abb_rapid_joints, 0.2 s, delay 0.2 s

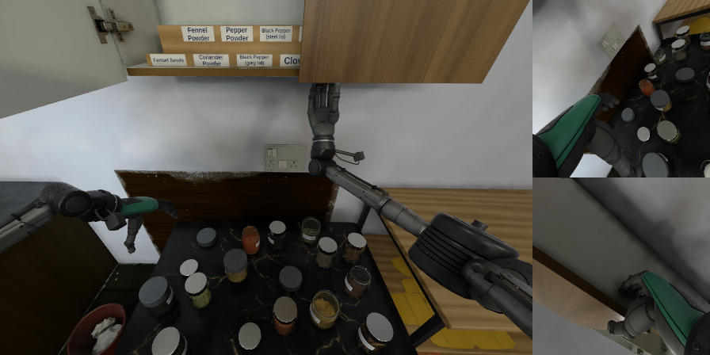R joints 63 18 -64 50 77 66 148, 667 -177 1375, -5 1 100, 100 -3 5, 56, tips 15 12 125, 21 83 125, 4 82 125, -13 83 122, -28 85 109. L joints 11 66 -16 112 69 -58 -3, 455 303 1044, 0 0 -100, -88 47 0, 96, tips 15 20 118, 21 -114 119, 4 -114 121, -13 -114 117, -28 -111 97. Torso joints 414. Base. Head 0 36. Camera 92 0 1489, 81 0 -59, 0 -100 0
T_ROB_R: MoveAbsJ [63.0,18.0,-64.4,49.8,77.0,65.5,147.8], vmax, fine, tool0;
T_ROB_R: g_MoveTo 55.9;
T_ROB_R: Set_thumb [15.3,11.6,124.7];
T_ROB_R: Set_index [20.8,82.7,125.3];
T_ROB_R: Set_middle [3.9,82.4,125.2];
T_ROB_R: Set_ring [-12.5,83.3,121.8];
T_ROB_R: Set_little [-27.7,84.9,109.4];
T_ROB_L: MoveAbsJ [11.3,66.4,-15.7,111.6,68.5,-57.9,-2.6], vmax, fine, tool0;
T_ROB_L: g_MoveTo 96.0;
T_ROB_L: Set_thumb [14.9,19.7,118.1];
T_ROB_L: Set_index [21.0,-113.6,119.4];
T_ROB_L: Set_middle [4.0,-114.3,120.7];
T_ROB_L: Set_ring [-12.6,-114.5,116.6];
T_ROB_L: Set_little [-28.3,-111.3,97.0];
Set_torso [413.8];
Set_base [0.0,0.0,0.0];
Set_head [-0.1,35.5];

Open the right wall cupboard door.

T_ROB_R: MoveAbsJ [60.4,21.8,-63.3,57.9,77.9,64.6,144.3], vmax, fine, tool0;
T_ROB_R: g_MoveTo 55.7;
T_ROB_R: Set_thumb [15.5,11.7,124.6];
T_ROB_R: Set_index [20.8,82.7,125.2];
T_ROB_R: Set_middle [4.0,82.5,124.8];
T_ROB_R: Set_ring [-12.5,83.1,121.8];
T_ROB_R: Set_little [-27.9,84.6,109.6];
T_ROB_L: MoveAbsJ [11.2,66.5,-15.7,111.6,68.6,-57.9,-2.6], vmax, fine, tool0;
T_ROB_L: Set_thumb [14.8,19.9,118.0];
T_ROB_L: Set_index [20.9,-113.6,119.4];
T_ROB_L: Set_middle [4.0,-114.0,121.2];
T_ROB_L: Set_ring [-12.7,-115.0,116.7];
Set_base [0.0,0.1,0.0];
